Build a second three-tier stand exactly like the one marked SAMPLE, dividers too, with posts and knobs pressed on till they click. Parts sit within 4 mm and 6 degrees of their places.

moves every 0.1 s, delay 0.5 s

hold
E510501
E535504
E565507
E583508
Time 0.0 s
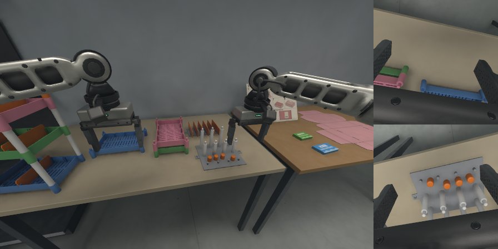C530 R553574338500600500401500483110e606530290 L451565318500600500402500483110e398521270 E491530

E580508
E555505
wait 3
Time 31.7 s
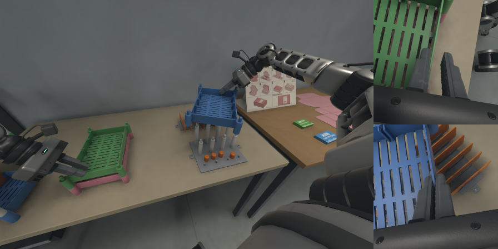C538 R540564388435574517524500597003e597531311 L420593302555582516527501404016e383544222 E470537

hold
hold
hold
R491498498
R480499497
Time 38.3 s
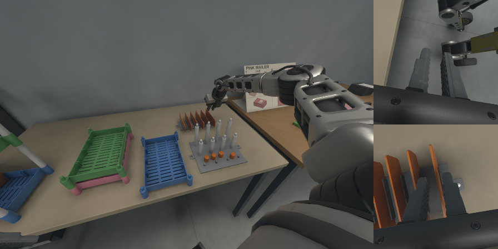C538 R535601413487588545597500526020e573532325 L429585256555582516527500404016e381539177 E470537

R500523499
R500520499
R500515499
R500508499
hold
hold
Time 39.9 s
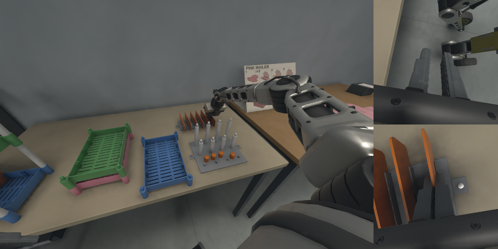C538 R535614412488588545596500526002e570539326 L430585256555582515527500404016e381539177 E470537

R475480477499484500500
R471489474499482500500
R469494474500481500500e505495497
R469497473500482500500e503496498
R468498473500482500500e500498500
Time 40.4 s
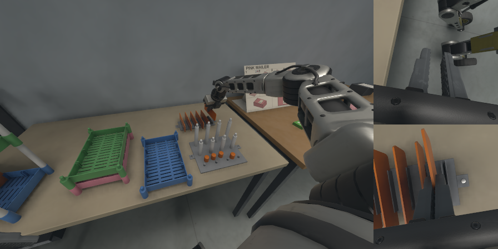C538 R532599409484588545594500534002e575532325 L430585256555582515527500404016e381539178 E470537

R468499473500482500500e498499501
R467500473499482501500e495498502
R466500473499482501500e492500504
R466500473500482500500
R467501472500482500500
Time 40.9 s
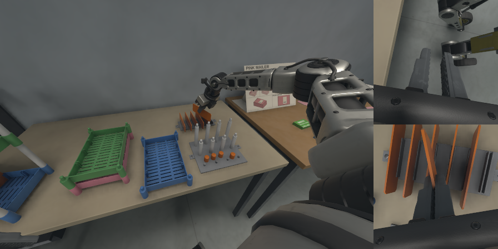C538 R516595394471588537577500563002e579529322 L430585256555582515527500404016e381539178 E470537

R468502472500482500500
R469502471500482500500
R471502469500482500500
R473502467499482500500
R475502466499482500500e490499503
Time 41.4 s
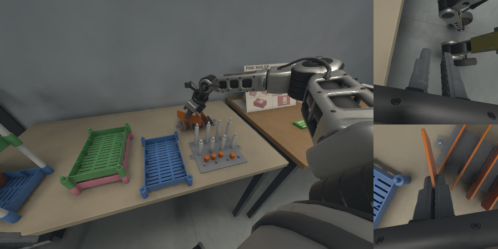C538 R498595379460588524551500586002e576528324 L430585256555582515527500404016e381539178 E470537

R478503465500482500500e490499503
R481503462500482501500e493500502
R485504459500481501500
R489505458500482500500
R491506460499484500500
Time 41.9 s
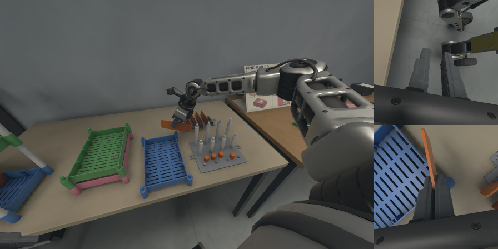C538 R482596362454588509519500598002e570529326 L430585256555582515527500404016e381539177 E470537

R493508465499486500500
R495509475500490500500
R497509485500494500500
R499506493
hold
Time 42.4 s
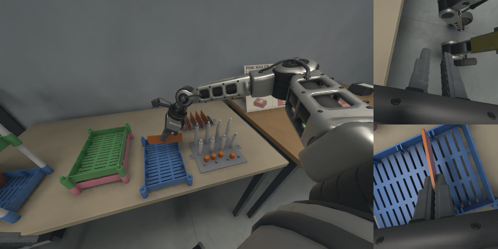C538 R474598340453588493485500599002e567529327 L430585256555582515527500404016e381539178 E470537

hold
R500502500
R500504500
R500506500
R500507500
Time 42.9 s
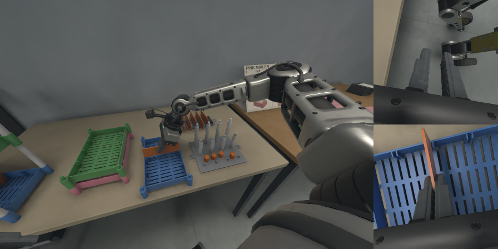C538 R472602330455588487472500596002e565531328 L430585256555582515527500404016e381539177 E470537

R500508500
R500508500
R500505500
hold
hold
R500506500
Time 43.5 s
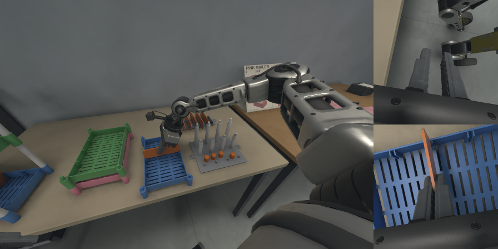C538 R472604330455588487472500596002e564532328 L430585256555582515527500404016e381539177 E470537

R500511500
R501513500
R500511500500500500512
R500506500
R500502500
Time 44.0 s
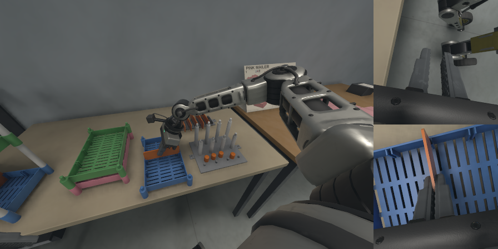C538 R472606330455588487472500596002e564533328 L430585256555582515527500404016e381539177 E470537

hold
R500498500
R500489500
R501479501
R509472502500503501500e513486496
